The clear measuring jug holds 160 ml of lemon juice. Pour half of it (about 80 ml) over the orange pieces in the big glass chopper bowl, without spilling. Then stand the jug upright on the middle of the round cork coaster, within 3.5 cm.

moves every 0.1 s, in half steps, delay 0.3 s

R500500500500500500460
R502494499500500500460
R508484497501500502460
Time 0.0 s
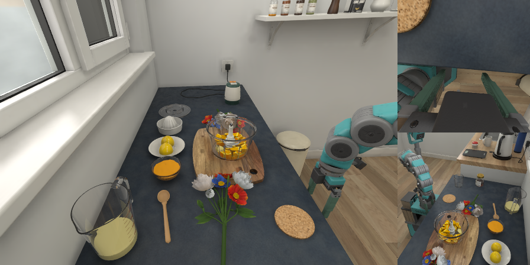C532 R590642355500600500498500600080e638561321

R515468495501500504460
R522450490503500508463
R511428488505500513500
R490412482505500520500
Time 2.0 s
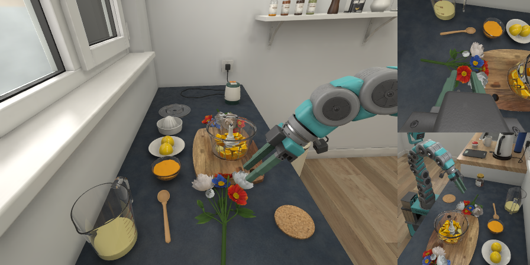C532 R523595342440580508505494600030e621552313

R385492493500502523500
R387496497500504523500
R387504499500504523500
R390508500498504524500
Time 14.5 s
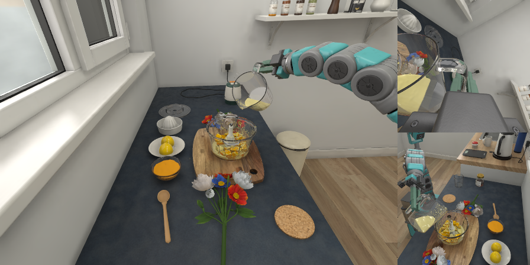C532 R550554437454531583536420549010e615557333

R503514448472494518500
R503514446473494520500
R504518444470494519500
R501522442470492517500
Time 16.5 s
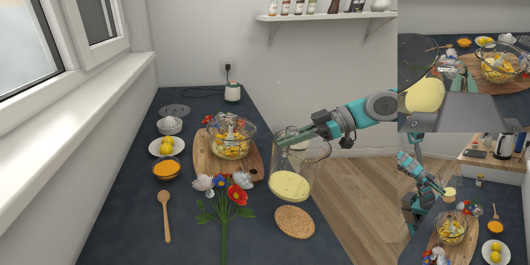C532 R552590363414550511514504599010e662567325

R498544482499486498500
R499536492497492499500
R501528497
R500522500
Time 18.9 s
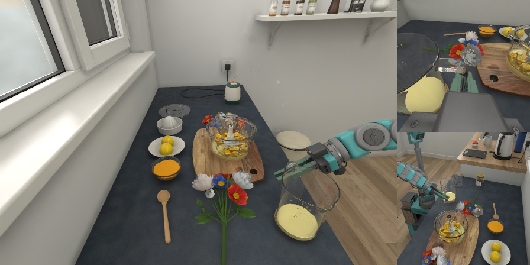C532 R552610353414551494496505600010e667582331

hold
hold
hold
R498500501
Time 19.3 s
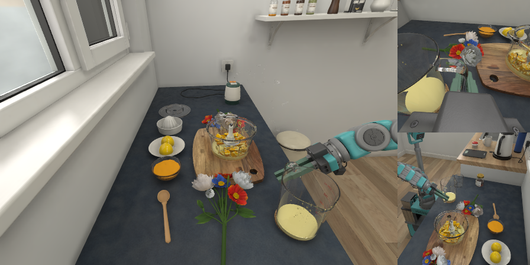C532 R552610353414550494496505600010e667582331

hold
R502498499
R506496500
R515490501
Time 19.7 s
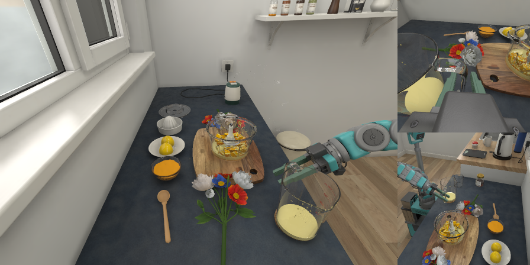C532 R551610353414550494496505600030e666582332

R526484502
R539476501
R549468502
R556458504
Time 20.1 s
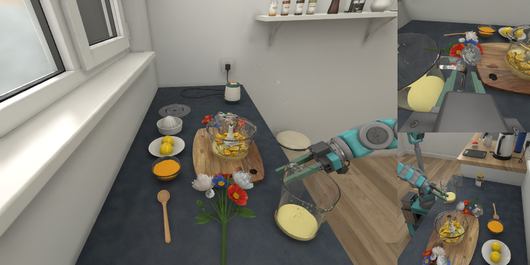C532 R554608353414550494496505600030e668582331

R553452505
R546456503
R533460503
R522468501
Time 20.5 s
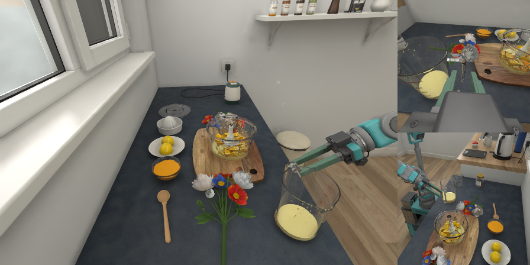C532 R566600354414550494496504600030e675581328

R513480500
R506488500
hold
hold
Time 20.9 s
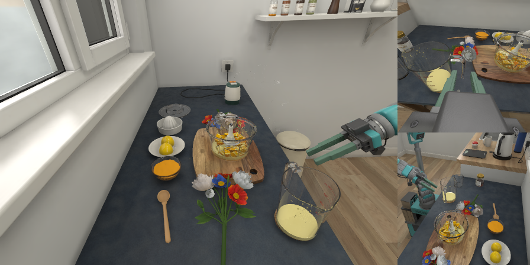C532 R573592354414550494496505600030e679578326

hold
hold
hold
hold
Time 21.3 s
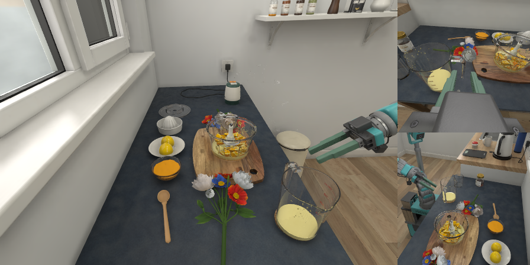C532 R573591354414551494496505600030e680577326

hold
hold
hold
hold
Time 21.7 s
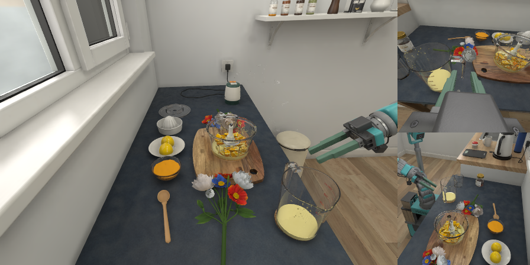C532 R573591354414550494496505600030e680577326

hold
hold
hold
hold
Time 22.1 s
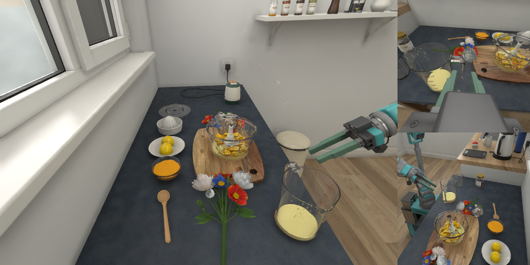C532 R573591354414550494496505600030e680577326

hold
hold
hold
hold
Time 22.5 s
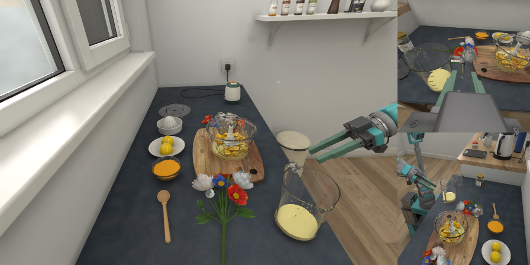C532 R573591354414550494496505600030e680577326

done
